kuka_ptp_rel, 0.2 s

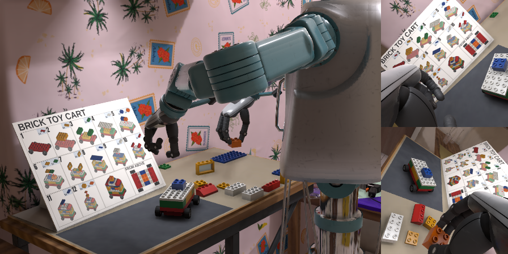R joints 53 57 -79 139 34 -60 42, 333 -124 155, 0 1 -100, 72 69 1, 25, tips 16 26 124, 23 67 125, 6 67 125. L joints 65 83 -79 136 49 -52 45, 379 280 205, -1 0 -100, -94 35 1, 17, tips 17 -24 106, 17 -69 108, 6 -44 74. Torso joints 382. Base. Camera -195 1429 585, 39 -89 -23, -92 -39 -2

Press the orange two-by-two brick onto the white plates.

R: PTP_REL {A1 1.49, A2 -14.08, A3 0.59, A4 -3.49, A5 -3.92, A6 -13.21, A7 9.70}
R: GRIP(10.3)
L: PTP_REL {A1 -0.26, A2 0.03, A3 -0.12, A4 0.10, A5 -0.86, A6 0.49, A7 0.51}
L: GRIP(17.5)
SET_torso({t1 0.8})
